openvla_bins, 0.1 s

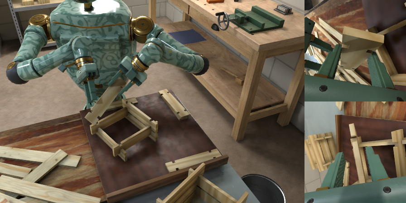R -227 -11 1064, 22 97 -11, -49 21 84, 36. L -142 -55 1114, -70 64 31, 71 65 26, 45. Base. Camera 856, 0 -79 -61

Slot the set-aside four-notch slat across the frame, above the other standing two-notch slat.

128 128 128 128 128 128 82 128 128 128 128 128 128 81 129 133 122
